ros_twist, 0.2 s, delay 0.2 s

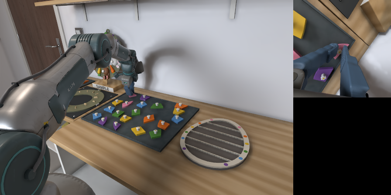R 364 781 30, 5 37 -93, 51 79 34, 12. Base. Camera 226 -283 496, 19 88 -43, 97 -24 -7

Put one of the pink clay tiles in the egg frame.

twist: {linear: {x: 0.003, y: -0.006, z: 0.066}, angular: {x: 0.00, y: 0.00, z: 0.02}}
gripper: {position: 0.008}
cmd_vel: {linear: {x: 0.000, y: 0.000}, angular: {z: 0.00}}
